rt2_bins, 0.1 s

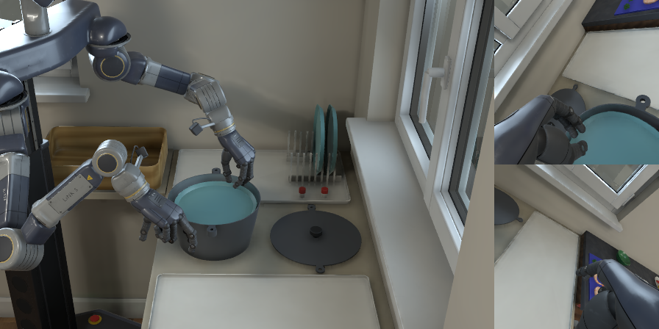R 503 -197 257, 0 0 -100, 98 17 0, 96, tips 15 -13 123, 24 106 124, 6 106 125, -10 40 66, -21 39 60. L 494 154 216, -16 1 -99, -98 8 16, 10, tips 15 -35 124, 23 -59 126, 6 -60 125, -10 -40 66, -21 -39 59. Base. Camera 1192 -1251 1206, -36 78 -51, 90 43 1

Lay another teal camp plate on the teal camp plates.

0 128 128 128 128 128 128 0 128 128 128 128 128 128 128 128 128 128 128 128 128 128 128 126 128 128 127 123 129 208 128 128 128 128 128 128 128 128 128 128 128 128 128 128 128 128 128 128
